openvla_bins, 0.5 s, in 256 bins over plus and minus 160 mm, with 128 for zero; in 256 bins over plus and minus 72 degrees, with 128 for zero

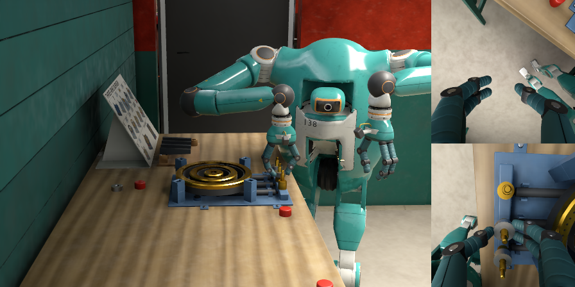R 200 84 1733, 0 96 27, -99 3 -11, 29, tips 0 -23 145, 12 22 146, -12 23 146. L 428 73 1503, 0 96 28, -49 -25 84, 38, tips 0 28 145, 12 -27 147, -12 -27 146. Base. Camera 628, 0 -96 -28

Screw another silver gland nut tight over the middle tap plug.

128 128 127 128 126 127 69 128 125 128 128 131 128 128 131 128 128 128 128 128 128 128 77 128 128 128 128 128 128 128 128 128 128 128 128
